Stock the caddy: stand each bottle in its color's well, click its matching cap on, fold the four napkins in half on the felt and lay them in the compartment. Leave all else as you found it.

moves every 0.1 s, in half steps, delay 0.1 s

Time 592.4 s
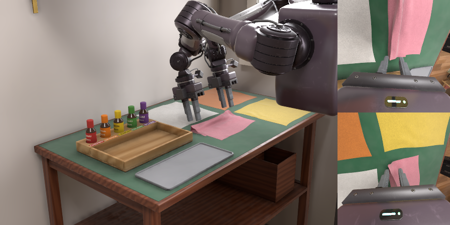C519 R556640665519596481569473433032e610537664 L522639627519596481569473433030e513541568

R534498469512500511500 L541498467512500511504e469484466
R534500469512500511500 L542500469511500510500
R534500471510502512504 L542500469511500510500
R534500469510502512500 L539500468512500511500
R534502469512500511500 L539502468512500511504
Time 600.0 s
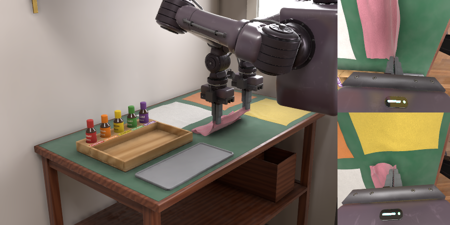C519 R569635654500600500572500430002e636538669 L537635615500600500572500430002e504534556

R480448513 L475448516
R480448513 L476448515
R480448513e484468489 L475448513e510472496
R480448513e481460486 L475448516e512470497
R478446514e482456483 L475448516e516470499
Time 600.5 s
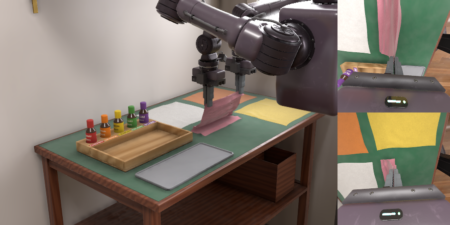C519 R563621658500600500572500430002e633530666 L530621621500600500572500430002e506527554

R480448513e482460483 L476450515e522460500
R480448513e481470486 L476450515e523462502
R480448513e479468482 L475448516
R480448513e479460478 L475448516e521476503
R480450513e478466481 L475450513e528468503
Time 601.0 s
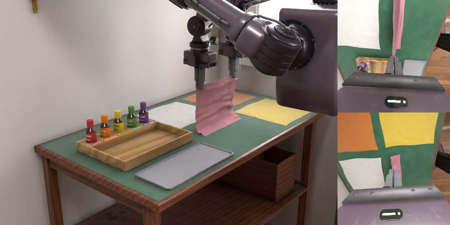C519 R557607662500600500572500430002e629519661 L523607626500600500572500430002e512517554

R483456511e480478484 L479456511e528472506
R488464508e483478485 L483464511e519484507
R492474505e483478485 L488474508e514492508
R492482503e487484487 L492482503
R497490499 L494490499
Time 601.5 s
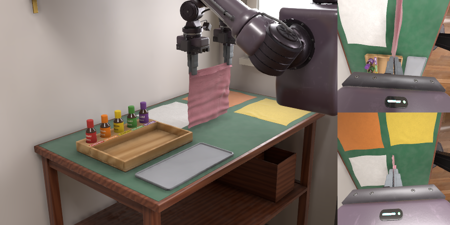C519 R553597665500600500572500430002e627513657 L518597630500600500572500430002e517512555

hold
hold
hold
hold
hold
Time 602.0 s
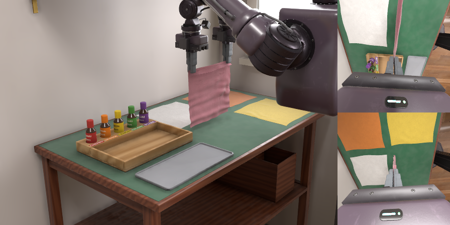C519 R553596665500600500572500430002e627512657 L518596630500600500572500430002e517512555

hold
hold
hold
L500500496
hold
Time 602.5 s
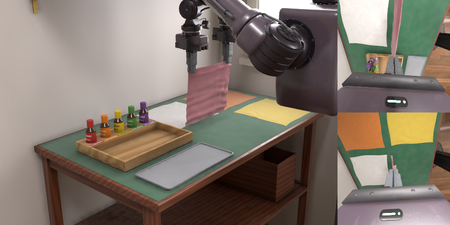C519 R553596665500600500572500430002e627512657 L518596630500600500572500430002e517512555

hold
hold
hold
hold
hold
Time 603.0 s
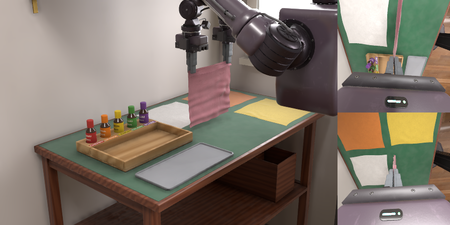C519 R553596665500600500572500430002e627512657 L518596630500600500572500430002e517512555

hold
hold
hold
hold
hold
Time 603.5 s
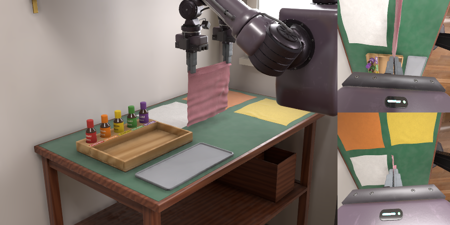C519 R553596665500600500572500430002e627512657 L518596630500600500572500430002e517512555

hold
hold
R507506493 L505506490
R513512487 L513514483
R518520479 L518520477502502499500
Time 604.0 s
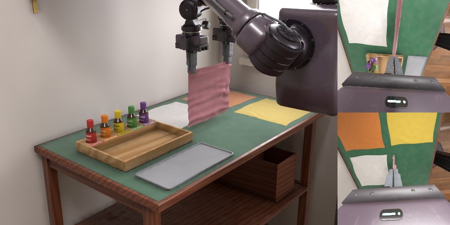C519 R554597665500600500572500430002e628513658 L518597629500600500572500430002e515512554

R523526476502502499500 L520526475
R524530475 L523530473
R525532472 L527534471
R527534471 L527534471
R528534473 L525534472
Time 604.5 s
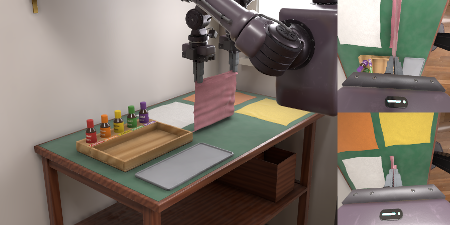C519 R560606659500600501571500430002e632517661 L525606623500600501571500430002e510516550

R526534474 L525536472
R525534472 L524536471
R527534471 L526534469
R528534473 L527534471e494512502
R526534474e506510506 L525534472
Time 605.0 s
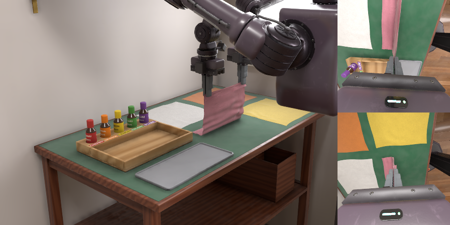C519 R567616651500600500571500430002e636521663 L532616616500600501571500430002e507520549

R526534474e503510505 L525534472
R526534474 L525534472
R525534472e506526513 L524534471
R525532472e507534515 L524534471
R528534473 L525534472
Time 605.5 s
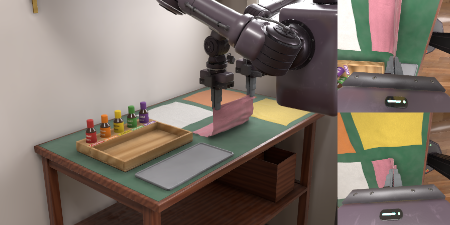C519 R574626644500600500571500430002e639527666 L539625609500600501571500430002e505524550

R528534473 L525534472
R526532474 L525534472
R526534474e502530511 L525534472
R525534472e503538512 L524534471
R526534474e501532509 L527534471
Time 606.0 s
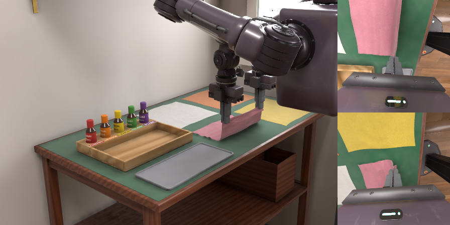C519 R581635637500600500571500430002e640535668 L546635602500600501571500430002e504530552

R526534474e504534510 L525534472
R526532474e503538508 L525534472
R526532474 L523534473
R523528476 L520530475
R519522481e499526503 L516524480
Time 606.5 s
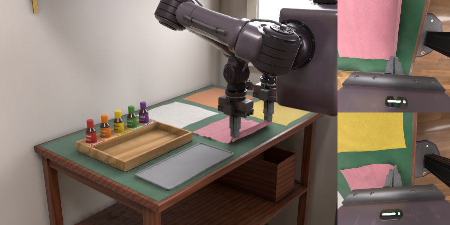C519 R588645631500600500571500430002e640543670 L553645595500600501571500430002e504536556

R512516485e505526504 L513516483
R508512490e504522502 L509510487
R506504494e504508502 L505506492
R503500498
hold
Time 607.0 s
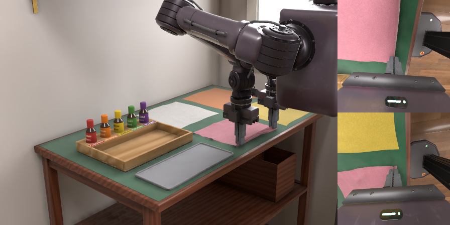C519 R591648628500600500571500430002e641547670 L555648592501600501571500430002e504538557

hold
hold
hold
R502500499 L499500498
R502504499 L499504498
hold
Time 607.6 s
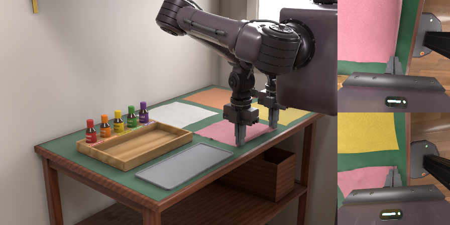C519 R591649628500600500571500430002e641548670 L556649592501600501571500430002e504538558

hold
R499498498 L498498497
hold
R500500500500500500518 L498500497498500501518
R502500499
hold
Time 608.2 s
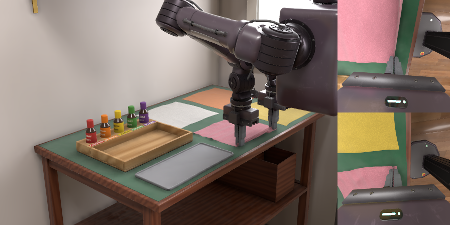C519 R590649628500600500571500430002e641548670 L555649592500600500571500430002e505538558

hold
hold
hold
hold
hold
R499498498500500500520 L502498499502500499520
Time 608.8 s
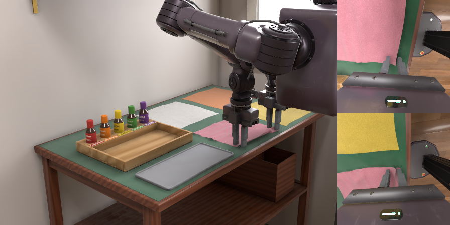C519 R591649628500600500571500430020e641548670 L555650592500600500571500430020e505538558

R499500498 L502500499
hold
L499502498
hold
hold
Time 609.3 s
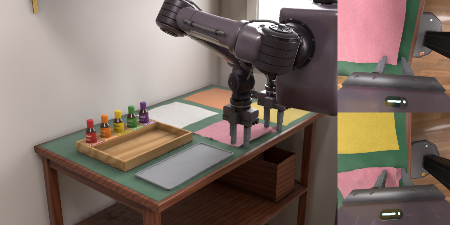C519 R591650628500600500571500430040e641548670 L555650592501600500571500430040e504538558

R501500497
R501498497 L501498497
R501486497 L501488497
R501474497500500500497 L499476498500500500497
R499464498 L497464499499500503500
R493460504 L495460503
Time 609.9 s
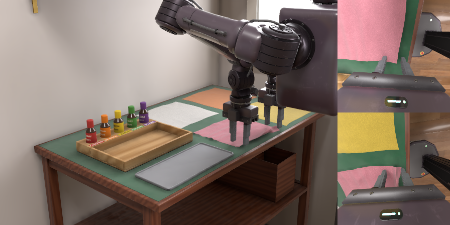C519 R590645628500600500571500430040e643546670 L555645592500600500571500430040e504536557

R482472516502498499500 L482472516
R468486528 L469486529
R462496536 L463496538
R460500537 L463500538e504496502
R463504535 L463504535
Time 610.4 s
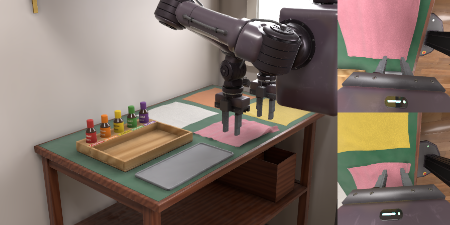C519 R582641637500600500572500430037e640543670 L547641601500600500571500430037e504533555

R468508532 L467506533
R479518518 L480518520
R490526506e481506500 L491528508
R498524501 L497526499
R501516497 L501516497
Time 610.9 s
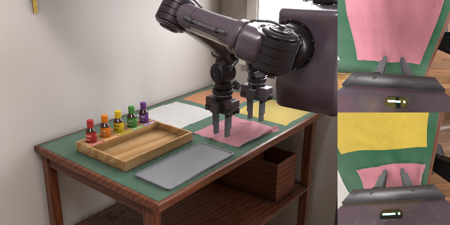C519 R577647642501600500572500430037e636545670 L542647606500600500571500430037e504536557

R502508496 L501506497
L501502497
hold
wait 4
L502498499
hold
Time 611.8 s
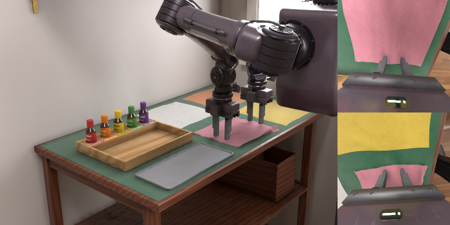C519 R577648642500600500572500430037e636545670 L542648606499600500571500430037e505537557

hold
L499498498
hold
R499500498 L499500498
R494504502 L497506499
R493506504 L495512503
R495504503 L497512502
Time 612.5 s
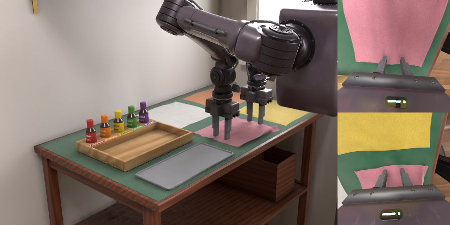C519 R576649642500600500572500430037e635546670 L541649607499600500571500430037e505538558

R497500499 L499506498
L501500497
hold
R501500497
R501502497 L501502497
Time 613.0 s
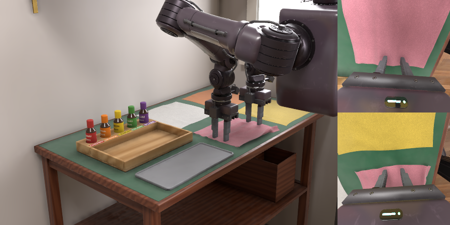C519 R576649643500600500572500430037e635546670 L541650607499600500571500430037e505539558

hold
R499500498500500500493 L501502497500500500493
hold
hold
R501498497500500500504 L501502497502498499504
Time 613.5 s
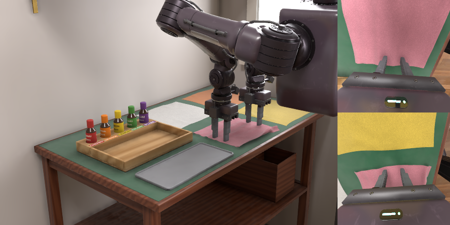C519 R576650643500600500572500430037e635546670 L541650607500600500571500430030e505539558

R501500497
L501502497500500500500
R502500499500500500492 L501502497500500500491
R502500499
R501502497
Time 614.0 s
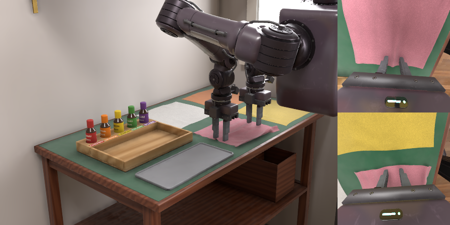C519 R576650643500600500572500430031e635546670 L541650607500600500572500430030e504539558

hold
hold
hold
R501502497500500500490 L499502498500500500492
R501502497500500500490
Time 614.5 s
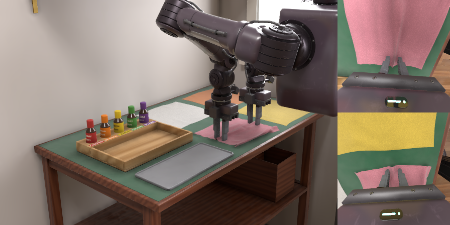C519 R576650643500600500572500430013e635546670 L541650607500600500572500430014e505539558

hold
L501500497
R501500497500500500494 L501500497500500500493
R501502497500500500494 L499502498500500500493
R501502497500500500495
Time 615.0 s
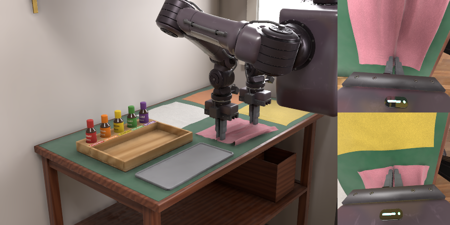C519 R576650643500600500572500430004e635547670 L541650607500600500571500430005e505539558

L501500497501500502495
hold
L499502498
hold
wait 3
R502490499 L498492497
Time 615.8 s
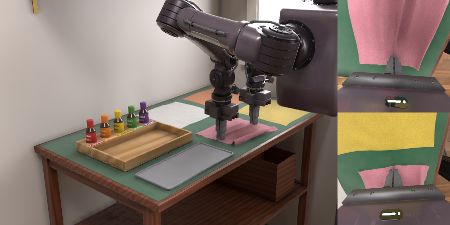C519 R576650643500600500572500430002e635547670 L541650607499600500571500430002e505539558

R502478499 L498480497
R501466497 L501466497
R501456497 L502456496501500497500
R499450498 L501450497
R496450500 L496450500
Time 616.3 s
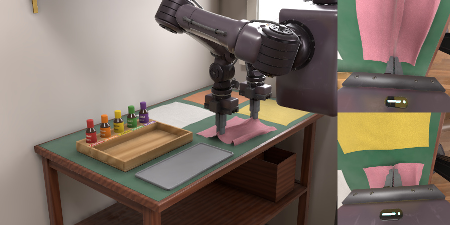C519 R576642643500600500572500430002e638543670 L541642607500600500572500430002e503534554

R492452505500502500500 L491450508e504470491
R486454511 L486454511e507468493
R481458519e488468493 L480458520e507478496
R475464523e482460490 L475464523
R469468527 L468470525
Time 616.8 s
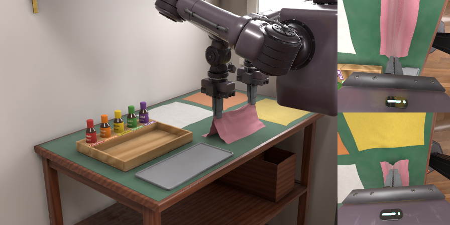C519 R572629647500600500571500429002e638535668 L537629612500600500571500430002e505527552

R469474529 L468474528
R468476532 L469476529
R470476531 L468476528
R473478524 L472480523
R479482518 L477484519
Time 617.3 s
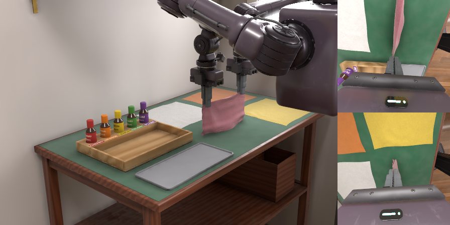C519 R563622656500600499571500430002e633532667 L528622620501600500571499430002e507525553

R484486512e480488494 L483486514
R491490508e483482492 L490490506
L496496500
R499498498 L499498498
hold
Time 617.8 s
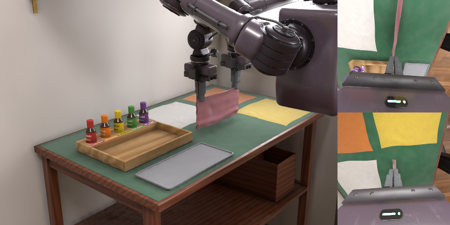C519 R560620659500600500571500430002e631529666 L525620623500600500571500430002e508524554

hold
hold
hold
hold
hold
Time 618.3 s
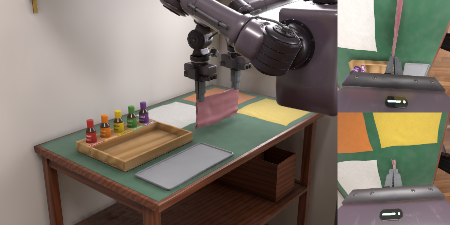C519 R560620659500600500571500430002e631529666 L525620623500600500571500430002e508524554

hold
hold
hold
hold
hold
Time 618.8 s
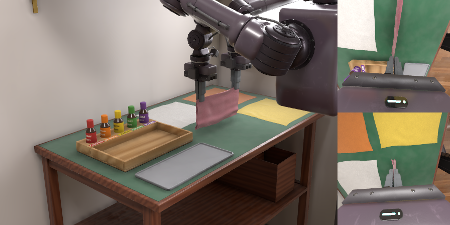C519 R560620659500600500571500430002e631529666 L525620623500600500571500430002e508524554

hold
hold
R506504494 L505506492
R511512488 L510512486
R515518483503498501500 L515518483501502502500
R519522481504498502500 L516520480505502504500
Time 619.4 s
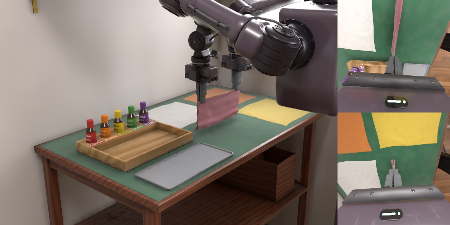C519 R562622657500600500571500430002e632530667 L526622622500600500571500430002e507525554

R519524478505500504500 L518524479506500506500e495504496
R521526477507500507500 L521526477507500507500
R521526477508500509500 L521528477508500509500
R521526477508500509500 L521528477507500507500
R519528478509500506500 L519528478507500507500
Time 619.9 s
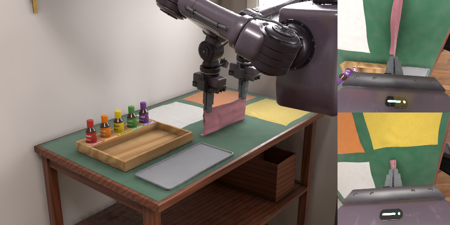C519 R567629652494600506571509430002e638534668 L532630616494600506571509430002e505527553

R519528478509500506500 L518528477508500509500
R521526477507500507500 L518528477508500509500
R521524477508500509500 L521526477510500508500
R523526476508500509500 L523524476510500508500
R523526476508500509500 L521524477508500509500
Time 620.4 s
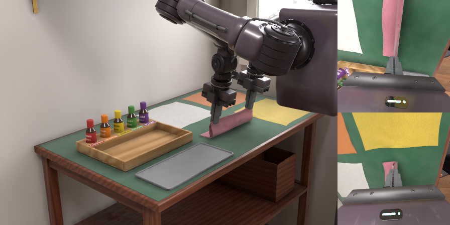C519 R573637646486598514570519431002e641538669 L537638611486598514570520431002e505530555

R521524477510500508500e509534506 L521526477508500509500
R521524477510500508500 L521526477508500509500
R521524477508500509500e509532504 L521524477508500509500e515510524
R521524477508500509500e512538504 L521524477508500509500e519508526
R519520481508500509500e511536502 L518520479507500507500e514514522
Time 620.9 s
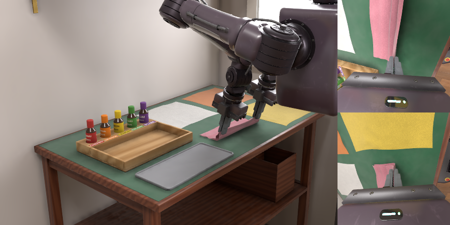C519 R579645641478595522568531433002e644548670 L543645605478595522568531433002e509533561

R515516483507500507500e508530502 L515516483506500506500e512516519
R511510488505500504500e509522499 L510512486505500504500
R508506490504500502500e506520498 L507508488504500502500
hold
L501500497501500502500
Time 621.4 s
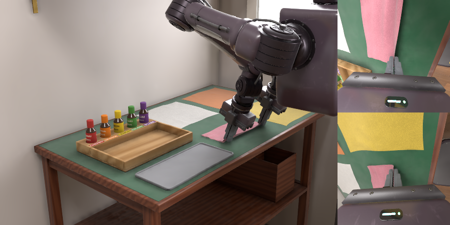C519 R582648637474593526566537435002e646554670 L547649601474593526566537435002e511536565

hold
R501500497
hold
hold
hold
R500498500495500496500 L501498497495500496500
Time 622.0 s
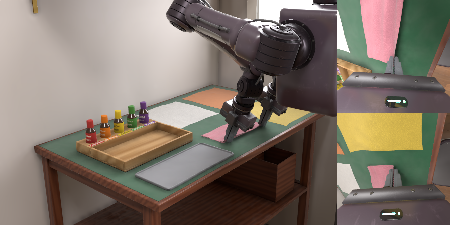C519 R582649637474593526566537435002e646554670 L546649602474593527566538435002e512536565

R500500500491500489500 L499500498489500490500
R499500498487500487500 L499500498486500485500
R497498499485500484500 L498500497484500482500
R500498500483500480500 L499498498481500481500
R499498498480502480500 L499498498481500481500
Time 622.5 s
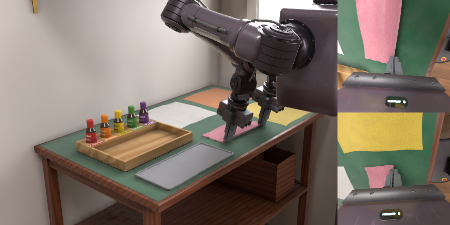C519 R582649638485598515570522432002e644552670 L546649602485598515570521431002e506537559

R499498498481502481500 L499498498482500483500
R499496498486500485500 L499498498486500485500
R502498499491500489500 L499498498490500488500
R501498497493500493524 L501500497493500493524
L501500497496500498500
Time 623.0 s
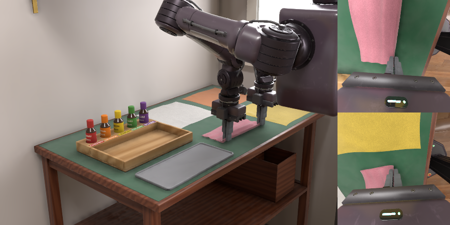C519 R581649638499600501571502430002e640551671 L546649602499600501571501430002e504538557

hold
hold
hold
hold
hold
